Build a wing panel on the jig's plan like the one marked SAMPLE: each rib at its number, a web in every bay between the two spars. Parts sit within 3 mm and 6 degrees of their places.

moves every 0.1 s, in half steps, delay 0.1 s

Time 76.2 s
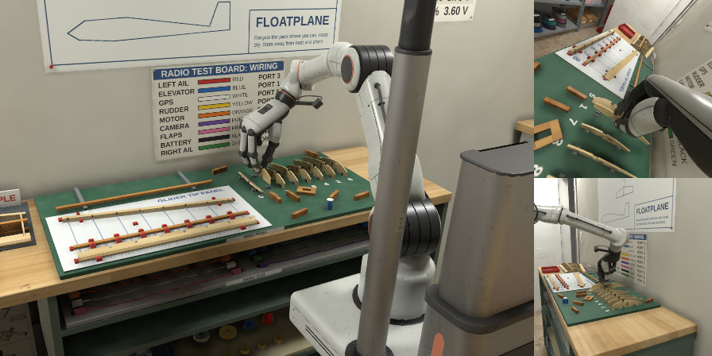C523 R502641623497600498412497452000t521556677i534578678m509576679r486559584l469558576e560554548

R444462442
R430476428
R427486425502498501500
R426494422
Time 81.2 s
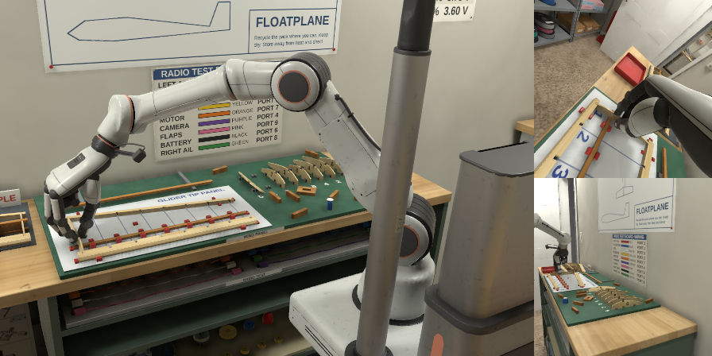C523 R400647522496600501416497446000t521556677i534578678m509576679r486559584l469558576e522554512

R503492499t500499500m500501500
R502488501t500498500i500502500m500502500
R502482501t500498500i500503500m500503500
R506466502t500495500i500505500m500506500r500500501l500500501
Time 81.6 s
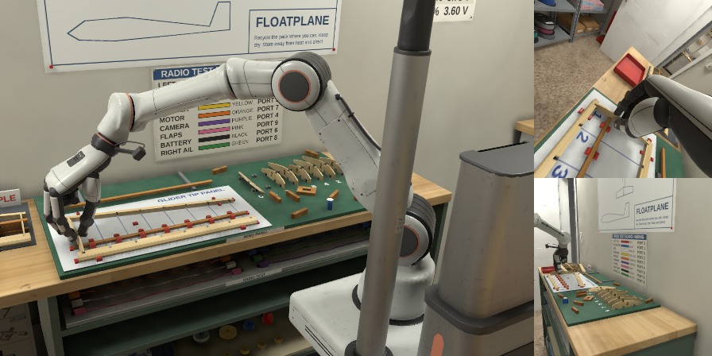C523 R400645522496600501416497446004t521554677i534580678m509579679r486559584l469558576e522554512

R514452509t500494499i500505500m500507499r500499503l500499502
R533450533i500503500m500505499r500500505
R554460558r500500505l500500502
R570474572r500501505l500500502
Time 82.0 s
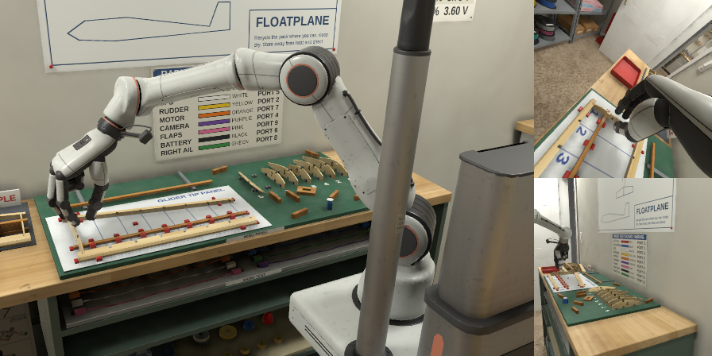C523 R409635531495600501416497446016t521548676i534585678m509585678r486558589l469557579e529550513

R574488573501502498500r500500503l500500502
R573496575t500500501m500499500r500500503l501500502
R575498576499502497500r500499502l501500502
R575498576t500501500r500499502l501500502
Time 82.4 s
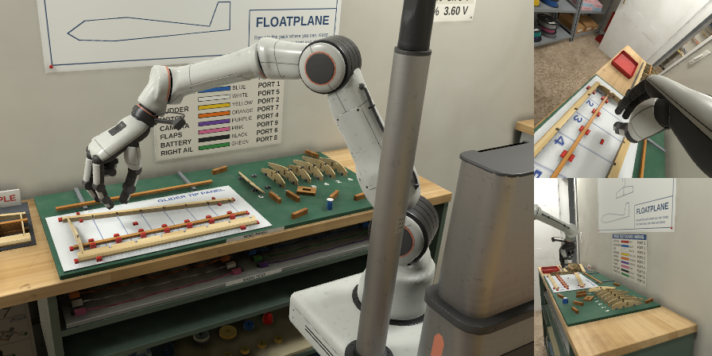C523 R424634547495600501415496447015t521548677i534585678m509584678r486558593l469557581e538545516

R575498576499502496500l500500502
R575500576l500499502
R573500575
R575500576
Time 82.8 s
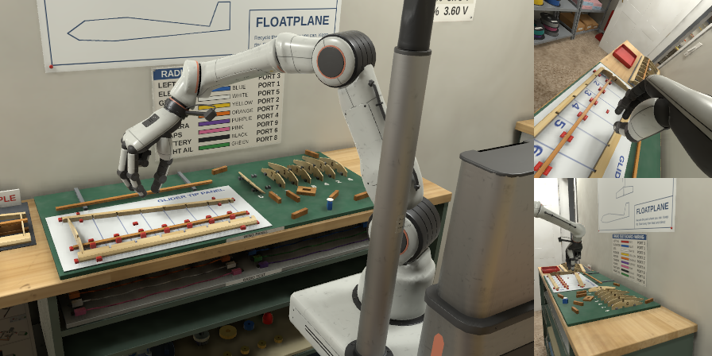C523 R440634564496600501415497448014t521549676i534585678m509584678r486557594l469556584e544544520

R575500576499502496500l501499501
R577500576
R575500576501502498500
R575500576501502498500
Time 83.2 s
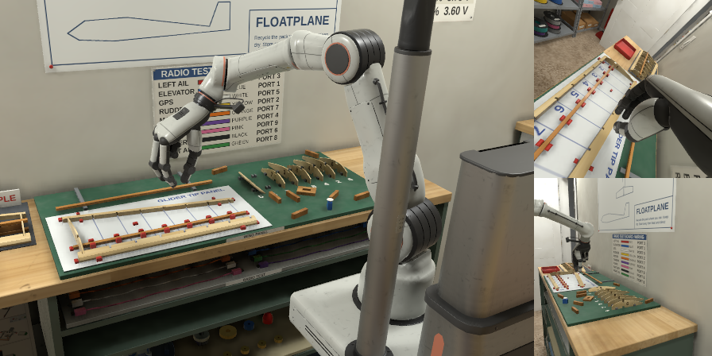C523 R456634580497600501414497449014t521549676i534585678m509584678r486557594l470555584e549544525

R575498576499502496500
R574500578
R573500575
R575500576501502498500
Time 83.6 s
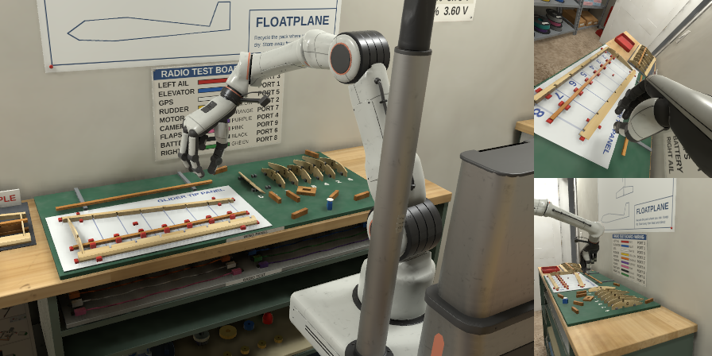C523 R472634597498600500413498450014t521549676i534585678m509584678r486557594l470555584e552545532

R575502576
R573508575499502496500
R569514574
R562528565
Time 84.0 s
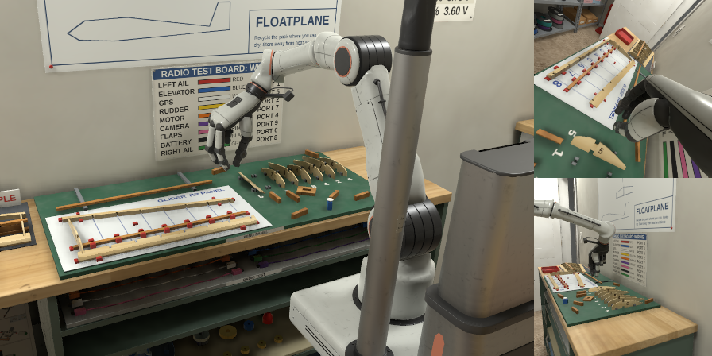C523 R487636613499600500413499451014t521549676i534585678m509584678r486557594l470555584e555550541

R552542551
R533542531
R515534512
R504516501
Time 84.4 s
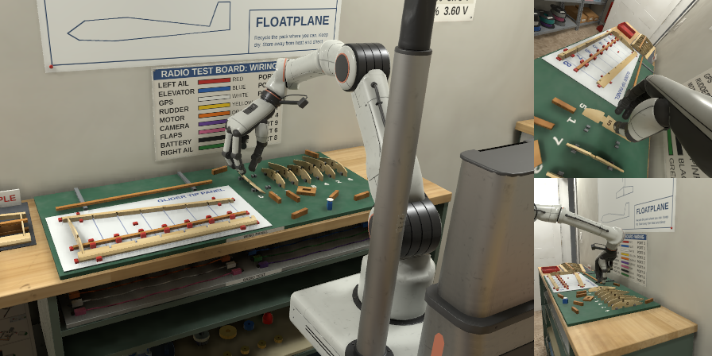C523 R493644619499600500413499451014t521549676i534585678m509584678r486557594l470555584e556554547

hold
R501498498
hold
hold
hold
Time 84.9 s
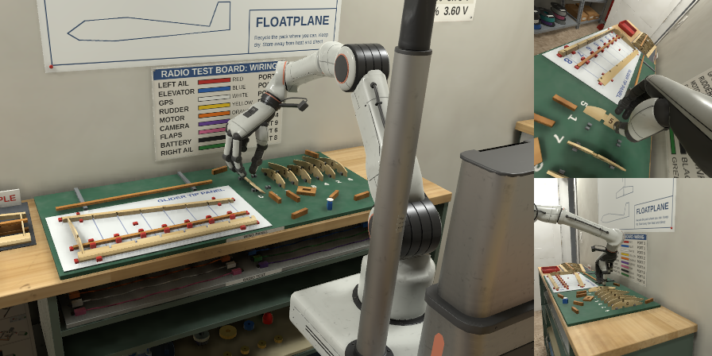C523 R493644619500600500413500451014t521549676i534585678m509584678r486557594l470555584e556554547

Rt500495500i500505500m500505500
hold
hold
hold
R503504499
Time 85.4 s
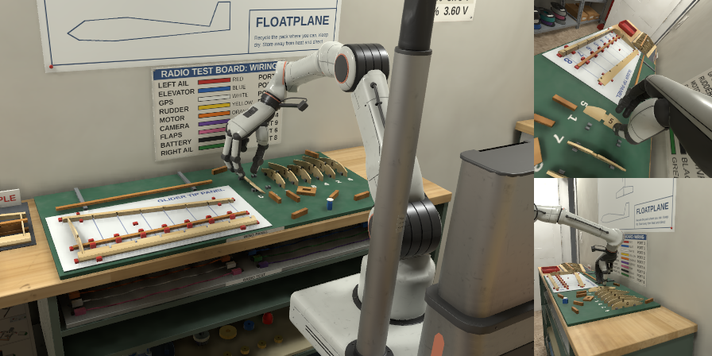C523 R493644619500600500413500451024t521544676i534589678m509589678r486557594l470555584e556554547

R502516501501502498500
R500526500
R501528498
R503518499
